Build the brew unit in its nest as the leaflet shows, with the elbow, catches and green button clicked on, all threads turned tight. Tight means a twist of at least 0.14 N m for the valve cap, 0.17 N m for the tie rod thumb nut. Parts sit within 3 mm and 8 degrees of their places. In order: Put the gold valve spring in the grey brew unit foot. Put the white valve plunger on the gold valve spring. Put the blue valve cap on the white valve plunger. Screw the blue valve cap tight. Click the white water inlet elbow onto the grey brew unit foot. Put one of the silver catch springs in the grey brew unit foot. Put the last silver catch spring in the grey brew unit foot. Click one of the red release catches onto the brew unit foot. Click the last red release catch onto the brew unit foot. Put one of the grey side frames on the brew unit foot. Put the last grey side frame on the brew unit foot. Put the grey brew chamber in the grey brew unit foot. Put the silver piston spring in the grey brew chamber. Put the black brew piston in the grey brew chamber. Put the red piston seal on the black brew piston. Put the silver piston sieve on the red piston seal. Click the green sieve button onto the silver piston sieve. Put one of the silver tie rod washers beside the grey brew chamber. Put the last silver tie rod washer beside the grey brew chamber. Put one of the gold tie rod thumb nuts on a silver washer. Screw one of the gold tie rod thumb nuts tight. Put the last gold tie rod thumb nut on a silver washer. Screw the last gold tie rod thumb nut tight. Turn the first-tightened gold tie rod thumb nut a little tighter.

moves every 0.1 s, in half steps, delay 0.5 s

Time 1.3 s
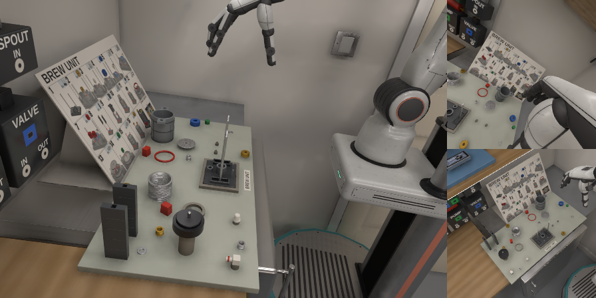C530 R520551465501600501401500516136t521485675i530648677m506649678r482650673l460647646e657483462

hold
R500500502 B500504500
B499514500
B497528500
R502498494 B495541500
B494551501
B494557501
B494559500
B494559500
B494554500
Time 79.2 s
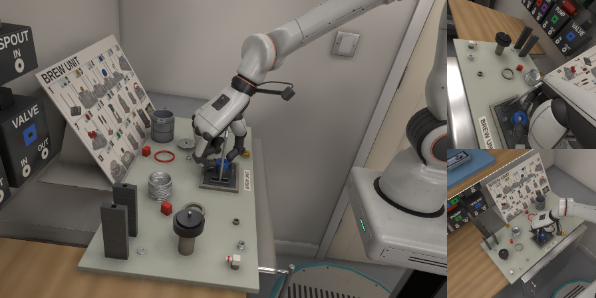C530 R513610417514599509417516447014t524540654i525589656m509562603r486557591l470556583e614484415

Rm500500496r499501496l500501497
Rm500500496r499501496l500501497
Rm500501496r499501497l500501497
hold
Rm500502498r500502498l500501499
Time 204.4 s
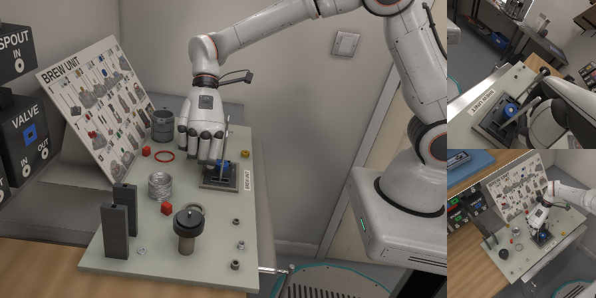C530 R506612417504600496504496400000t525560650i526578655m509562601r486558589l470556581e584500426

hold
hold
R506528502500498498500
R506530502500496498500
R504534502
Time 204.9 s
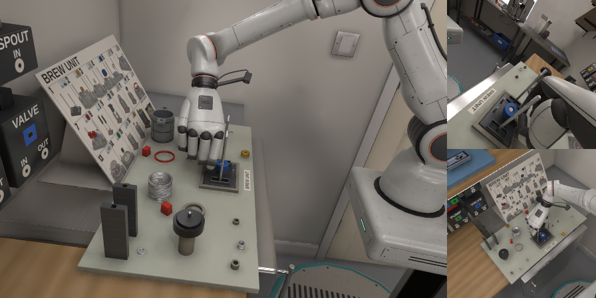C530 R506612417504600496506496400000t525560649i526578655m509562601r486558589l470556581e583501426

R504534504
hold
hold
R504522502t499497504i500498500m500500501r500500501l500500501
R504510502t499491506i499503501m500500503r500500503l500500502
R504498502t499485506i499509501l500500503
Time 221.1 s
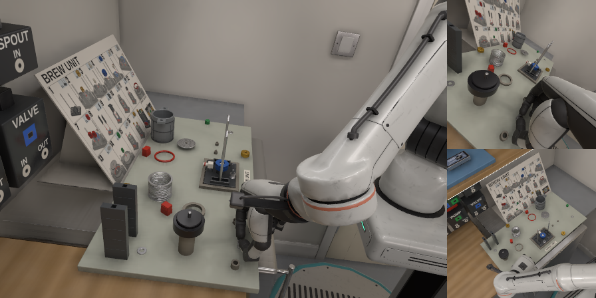C530 R525618359486599499487499599000t524551655i526580657m509562605r486557594l470555584e605492381

R502458506t501507497i501494497m500500495r500500496l501501496
R501432522m500500496r500500496
R500416542500498500500m500500496r500501496l500501497
R497416568m500500496r500501496l500501497
R496424586502498500500m500500496r500501496l500501497
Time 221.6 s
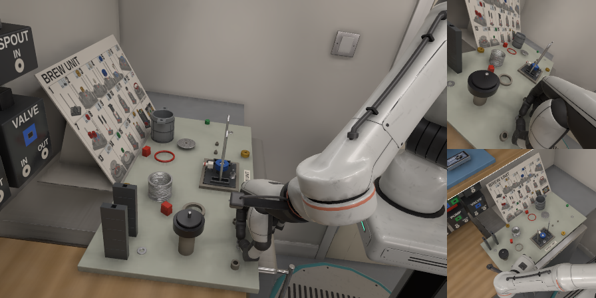C530 R525616359486599499487499599000t524550654i526579656m509562600r486557590l470556581e606491382

R497432596502496500500m500500496r500501496l500501497
R497434602502496500500m500501496r500501496l500501497
R497434604502496500500
R497434602m500502498r500502498
R497436602502498500500
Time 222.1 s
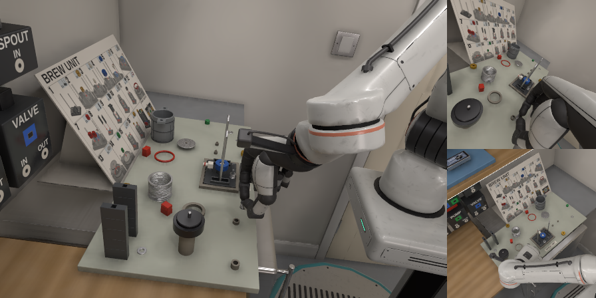C530 R524596373486599499486499599000t525551654i526579657m509562594r486558584l469558575e617484395

R495438604502496500500
R495452606504496502500
R497480600504498502500
R498536574
R500590536502500500500
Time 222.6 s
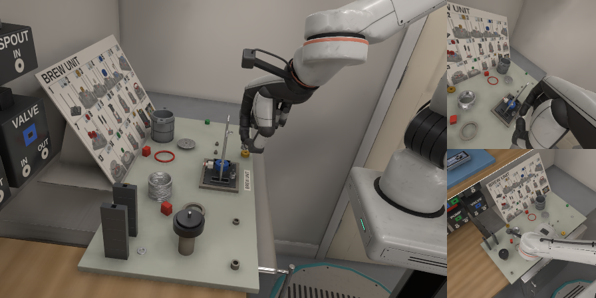C530 R524578400487599497482500598000t525551654i526579657m509564589r486560580l469559572e633481408

R499614512
R500610504
R502596500502500502500
R504578500
R504556500
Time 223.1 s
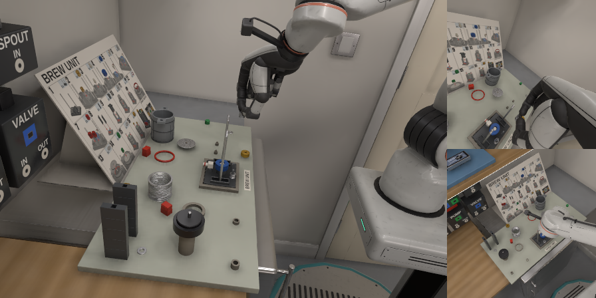C530 R523581422488599497479500598000t525551654i526579657m509564589r486560580l469559572e638481410

R502536500
R502520500
hold
hold
hold
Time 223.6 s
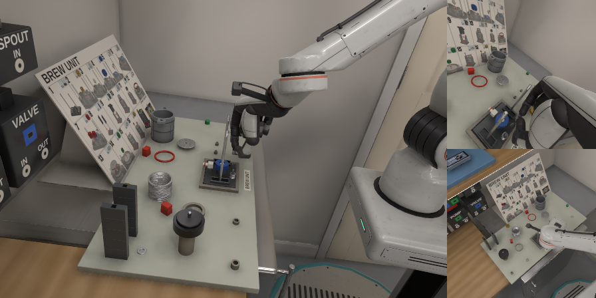C530 R522605422487599498479499598000t525551654i526579657m509564589r486560580l469559572e626482407

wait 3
R502502498
R502504494
R502504496
hold
R502502502
R502502504
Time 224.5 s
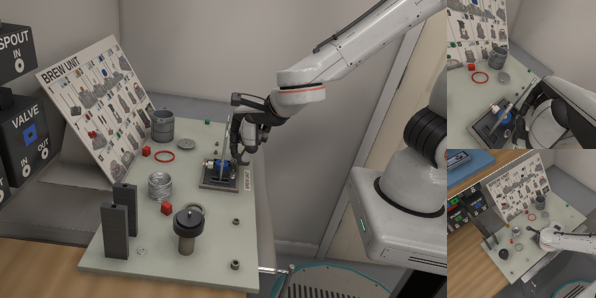C530 R522607422487599498479499598000t525551654i526579657m509564589r486560580l469559572e624482407

R502502504
Rt499507498r499501499
R502502502
hold
R500504502
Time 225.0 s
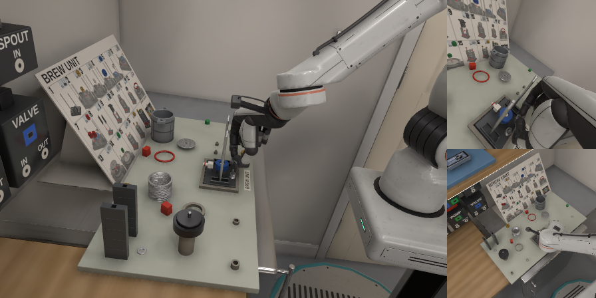C530 R523608421487599498479499598000t525551654i526579657m509564589r486560580l469559572e623482407

R500504500
hold
hold
hold
Rt502507497
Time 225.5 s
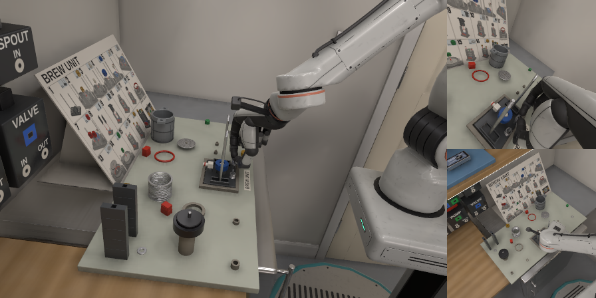C530 R523609421487599498479499598000t523551655i526579657m509564589r486561579l469559572e623482407

hold
hold
Rt501503498i501497498
Rt499500500i500499500
Rt500499500i500501500
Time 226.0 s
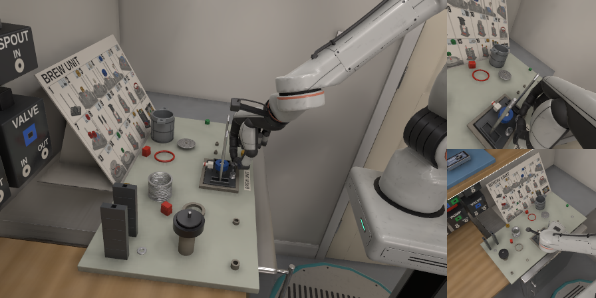C530 R523610421487599498479499598000t523551655i526579657m509564589r485561579l469559572e622482407

Rt499498500i499502500
Rt500497500i500503500
Rt500493500i499508500m500498506r500499502l500499502
Rt501493500i499509500m500497510r500497509l501497507
Rt501496500m500497511r500498507l501498505
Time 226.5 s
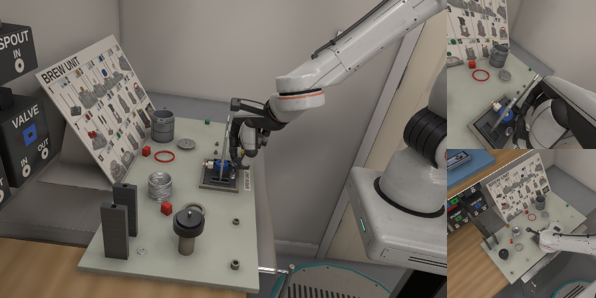C530 R523610421487599498479499598000t523551655i526579657m509564589r485561579l469559572e622482407

Rm500500509r500499504l502497505
Rt501500499m500501506r500498505l501498504
Rm500500503l501498504
Rm499500502
R502498502r500500503l501500502
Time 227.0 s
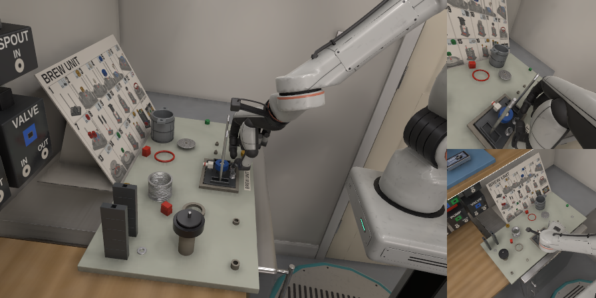C530 R523610421487599498479499598010t523543655i525588657m509562597r486558585l469557577e622482407

Rr500501502l500501502
R502496502r500501502
Rl500501501
R500486500500502500500
R500468500500504500500
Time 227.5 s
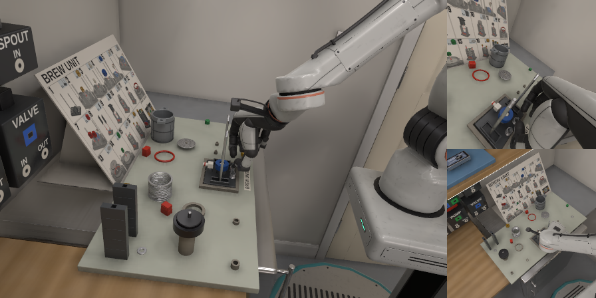C530 R523610421487599498479499598012t524543654i525590657m509561605r486556592l470554583e623482407

R500442500500508498500
R502414500500516496500
R500394500502522496500
R498380500502526494500
R487392487500530492500
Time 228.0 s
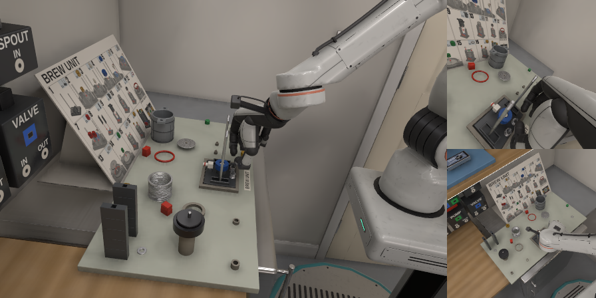C530 R523606421487599499480499598012t524543654i525590657m508561605r486557593l470555584e625482407

R466414464500536492500
R447460441500536492500
R434514425500530492500
R428552417498526494500
R428562417498524496500
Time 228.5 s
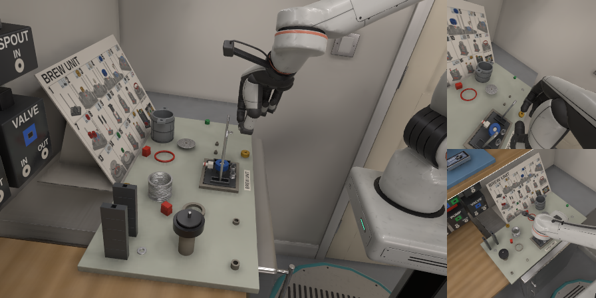C530 R522578420490599501502499600012t524543654i525590657m508561605r486557593l470555584e628481408

R432560421498522496500
R432560423498522498500
R434560425496522498500
R441558431496520498500
R449560442496520500500
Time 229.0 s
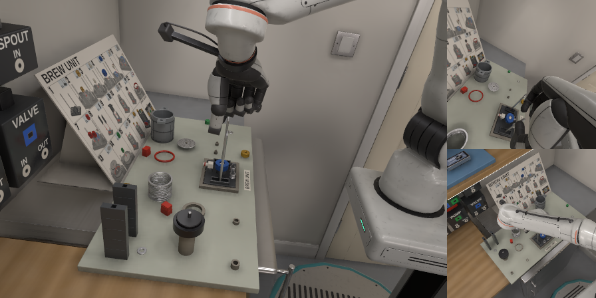C530 R505581401496600503531498595012t524543654i525590657m508561605r486557593l470555584e598491396

R464564462496518500500
R479562479496514500500
R492548492496508500500
R500532500
R502514502
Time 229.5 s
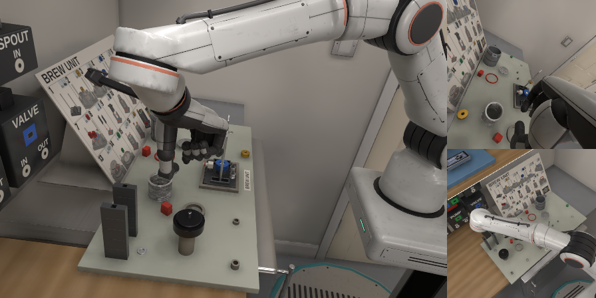C530 R488597381500600503550498587012t524543654i525590657m508561605r486557593l470555584e572515384

R502502502
hold
hold
hold
R504512502
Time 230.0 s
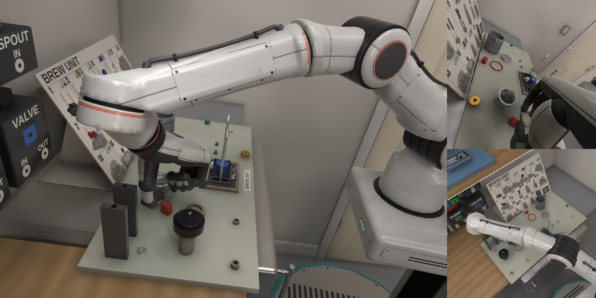C530 R486609378501600501556499583012t524543654i525590657m508561605r486557593l470555584e566524382

R504524502
R502528502
R502522502
R504512502
hold
hold
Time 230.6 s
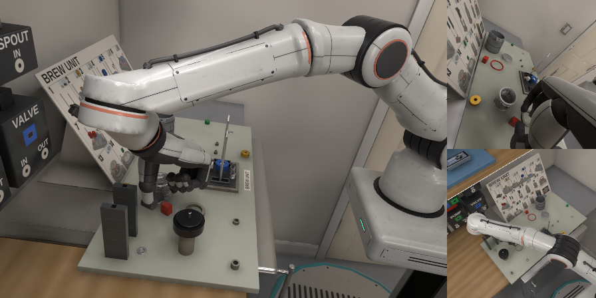C530 R486611378501600501556499583012t524543654i525590657m508561605r486557593l470555584e566525382

hold
hold
Rt500505500i501494499
hold
hold
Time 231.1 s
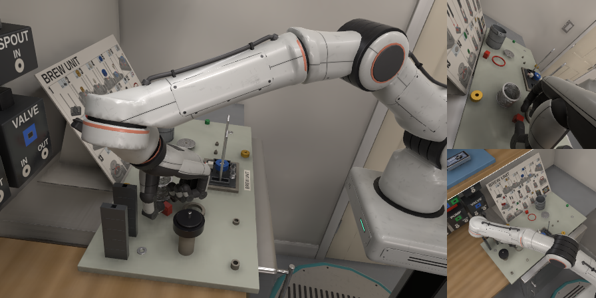C530 R486615378501600501556499583012t524543654i525590657m508561605r486557593l470555584e565525382

Rt500502500i500495500
Rt500502500
Ri500495500
Rt500503500i501495500
Rt500504500i501495500
Rt500499500i500498500
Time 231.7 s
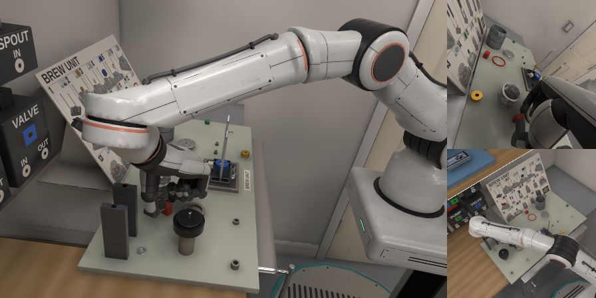C530 R486615378501600501556499583004t524548654i526584656m508561605r486557593l470555584e565525382

Rt500501499i500498498
Rt500504498i500496497m500500496r500501497l501501497
Rt501506497i501495497m501500495r500500496l501501496
R502488502500502502500r500500496
R502468502500504502500t501507497i501494497m500500495r500500496l501501496
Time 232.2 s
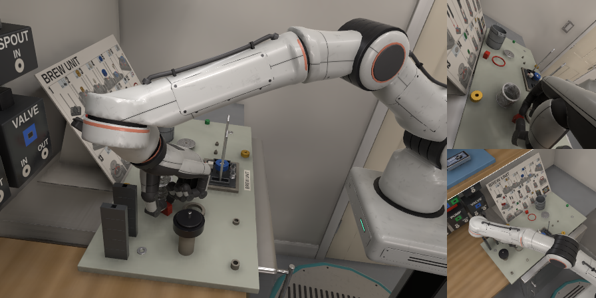C530 R486615378501600501556499583000t524550655i526580658m508561605r486557593l470555584e565525382

R508442508500514500500m500500496r500500496
R519420517500532500500m500500496r500501496l501501497
R536410534500544500500m500500496r500501496l500501497
R555412551498548498500
R567418563498550498500m500500496r500501496l500501497
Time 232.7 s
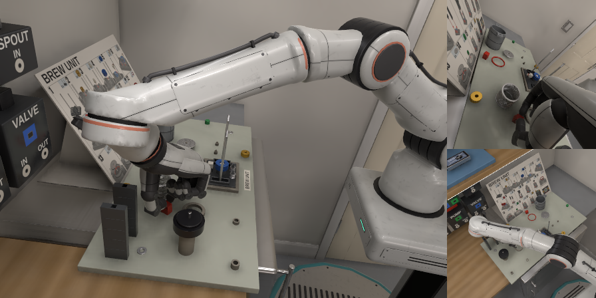C530 R486612378500600501557499582000t524549655i526580657m509562599r486557589l470556580e566524382

R571422567500550498500m500501496r500501496l500501497
R573422568502550496500
R576422570500552496500m500502498r499502498l500501498
R578430570500552496500
R580440572500552496500
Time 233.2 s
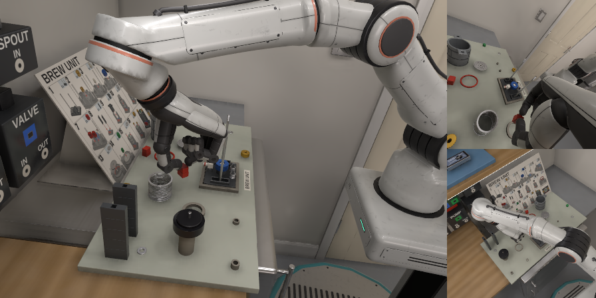C530 R496590388499600500584501555000t524549655i526580657m509562593r486558583l470558575e571513392

R567480561500546496500
R544542540502530496500
R525588521502516496500
R512604507
R506604504
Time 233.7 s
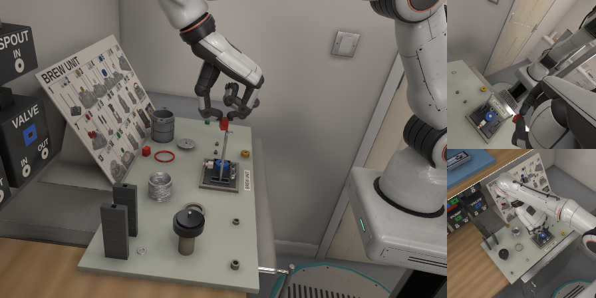C530 R515570406499600500599501510001t524549655i526580657m509564589r486560580l469560572e587497406

R504592500
R502574500
R502550502
R502534502
R502514500
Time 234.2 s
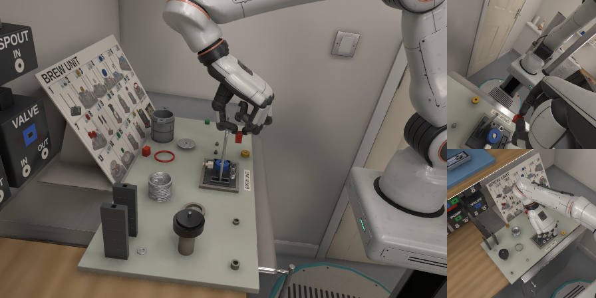C530 R522591412501600500600499495001t524549655i526580657m509564589r486560580l469560572e587497409

hold
hold
R502498502
hold
hold
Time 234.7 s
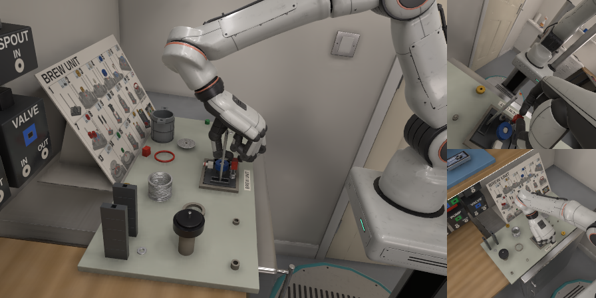C530 R522605412501600500600499496001t524549655i526580657m509564589r486560580l469560572e583500409

hold
R500500502500502500500
R500502504
R500504504
R502502502
R504500500
R504500500
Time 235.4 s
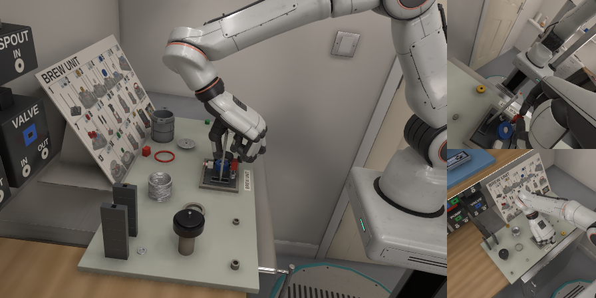C530 R522605412501600500600499495001t524549655i526580657m509564589r486560580l469560572e583499409

R504502500
R504502500
hold
R504500500
R504502500
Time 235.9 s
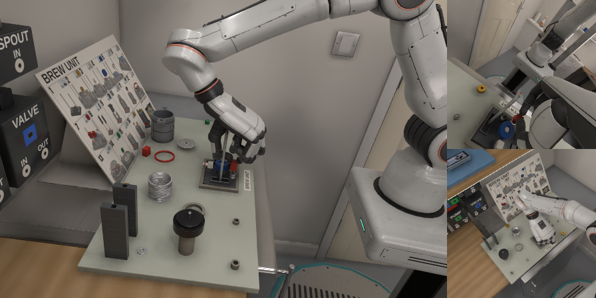C530 R522606413501600500600499495001t524549655i526580657m509564589r486560580l469560572e583500409

R502502502
hold
R502500502
hold
hold
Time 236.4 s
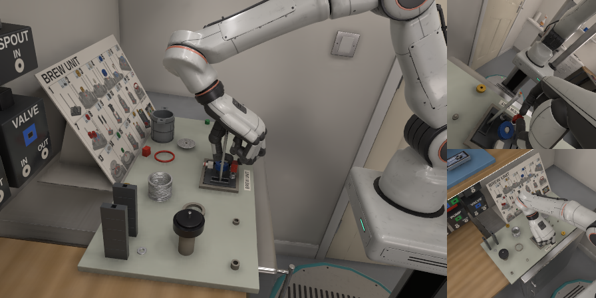C530 R522606412501600500600499495001t524550654i526580657m509564589r486560580l469560572e583500409

hold
R502502500
R502506500
hold
hold
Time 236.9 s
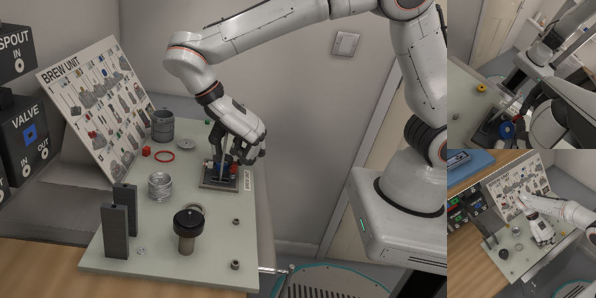C530 R522607412501600500600499495001t524550654i526580657m509564589r486560580l469560572e582500409

hold
R502498502
Rt501505498i501496498
Rt500502499i500498499
Rt500499500i500501500
Rt500498500i500502500
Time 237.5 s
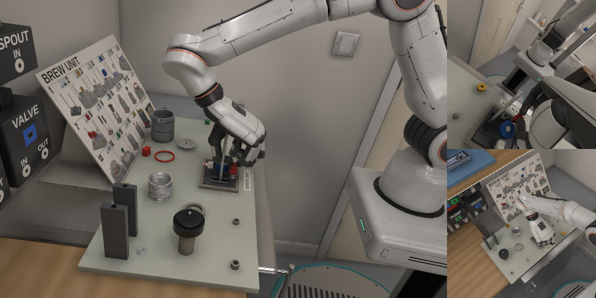C530 R522608412501600500600499495001t524550654i526580657m509564589r486560580l469560572e582500409

Rt500497500i500503500
Rt500495500i499507500m500499505r500498503l500499502
Rt500497500m500499508r500497509l501497507
Rt500499500m500500508r500500507l501498505
Rm500500509r500499504l502496505
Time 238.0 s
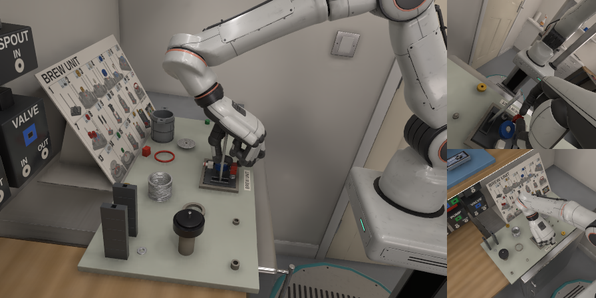C530 R522608412501600500600499495002t524549654i526581657m509564589r486560580l469560572e582500409

Rm500500503r500500503l501498504
Rm499500503l501498504
R502494500m499500503r500500503
R500490500m500499505r500500503l500500502
Rm500500503r500500503l500501502
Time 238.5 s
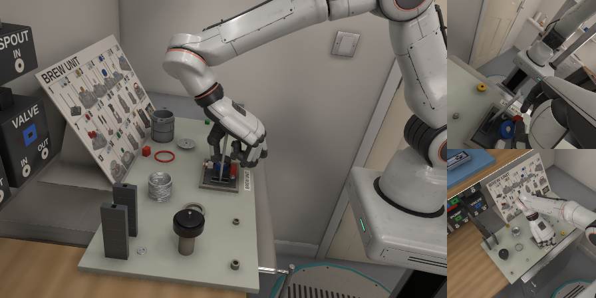C530 R522608412501600500600499495009t524545654i525588657m509563599r486559587l470556578e582500409

Rm500500502
Rr500499502l500501502
hold
hold
hold
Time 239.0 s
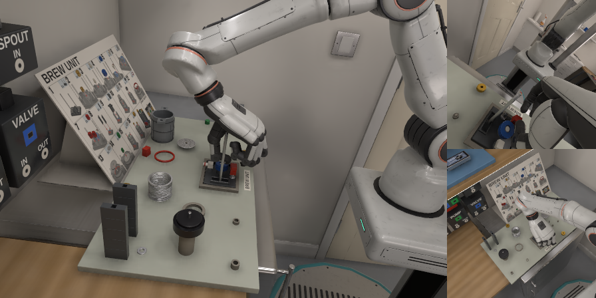C530 R522607412501600500600499495008t524545654i525588657m509562605r486558592l470555583e582500409

Rt500505500i500494499
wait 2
Rt500503500i500495500
hold
Rt500502500i500495500
Rt501503500i501495500
Rt501504500i501495500
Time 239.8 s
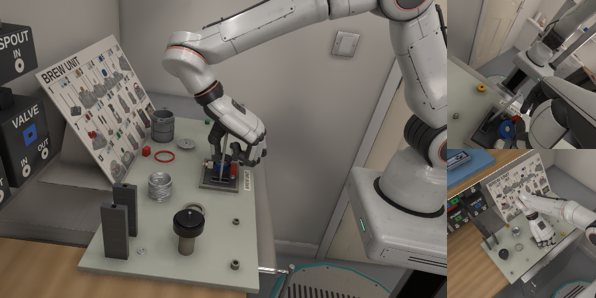C530 R522607412501600500600499495002t524550654i525584656m509562605r486557594l469556585e582500409

Rt500504500i501495500
Rt500504500
R502500500t500504500
R502506500t500500499i500498499
R502510502t500502499i500496498m500500497r500501497l501500497
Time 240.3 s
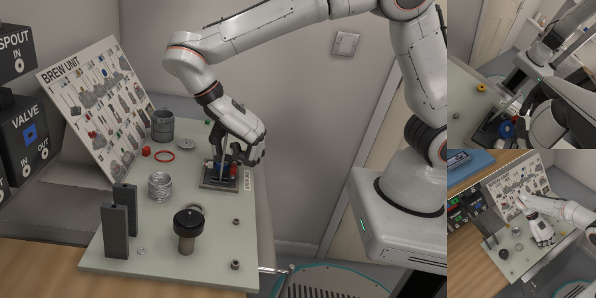C530 R522607412501600500600499495000t524553655i526578657m509562605r486557594l469556585e582500409

R502512502m500499495r500500496l501500496
R502514502t500502499r500500496
R502518500t501507497i501494497m500500496r500501496l500501497
R502520500t502517491i503485491m500501497r500501497l500501497
R502524502t504527485i505477485m500500496r500501496l500501497
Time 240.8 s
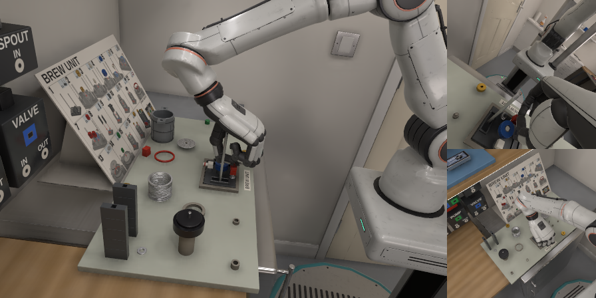C530 R522608412501600500600499495000t524556655i527575657m509562605r486557594l469556585e582500409

R502526502t505528484i506475484m500500496r500501496l501501497
Ri505476485m500500496r500501496l501501497
Rt505527485m500500496r500501496l500501497
Rm500500496r499501496l500501497
Rm500501496l500501497
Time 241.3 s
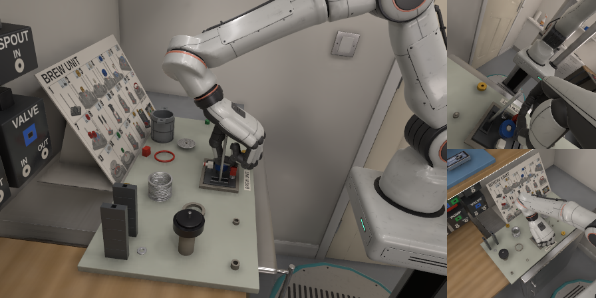C530 R522609412500600501600500495000t524557652i527572654m509562599r486558588l470557579e581501409

R504518502t504524488i504479488m500500499r500500499l500500499
R504510502t502510495i501494496m500500503r500499503l501499502
R504500502t500493501i498511502m500499511r500498509l501499506
R504490502t500486503i497518503m500500508r500499508l501497510
R502474500
